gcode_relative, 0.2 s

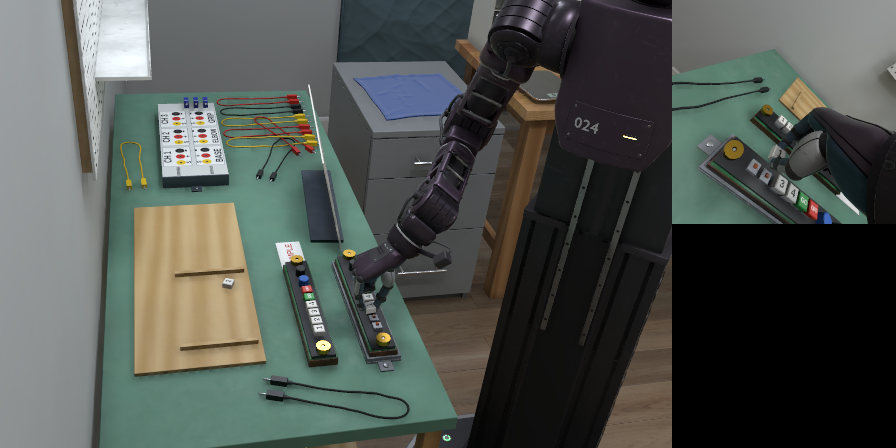R 252 -279 78, 0 0 -100, 72 -69 0, 5, tips 12 27 104, 13 51 106, 6 37 53, -9 35 47, -18 35 43. Base. Camera 1178 162 896, -73 -41 -54, -53 85 7

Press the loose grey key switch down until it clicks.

G91 G1 X-4.6 Y9.5 Z-11.3 A0.0 B-0.1 C-0.9 S0.0
